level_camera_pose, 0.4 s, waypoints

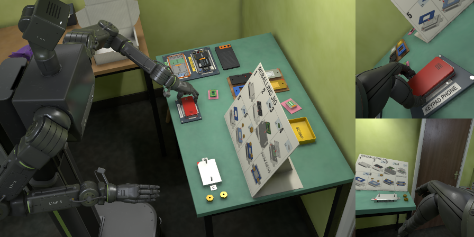R -245 1292 880, 56 69 46, 83 -43 -36, 81, tips 13 -10 103, 18 89 104, 3 90 105, -11 90 102, -24 88 86. L -99 1381 1383, 0 100 0, -98 0 -19, 45, tips 13 -11 105, 20 -69 105, 5 -69 105, -8 -34 49, -18 -33 44. Base. Camera 1404, -8 73 68, 99 10 0
R439823470556569546583457464081t500500500i500500500m500500500r500500500l500500500 L475845596500600500402500481045t500500500i500500500m500500500r500500500l500500500 B500500500

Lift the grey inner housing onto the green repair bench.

L475844596499600500402499480031t505454481i498526494m500524492l500499499
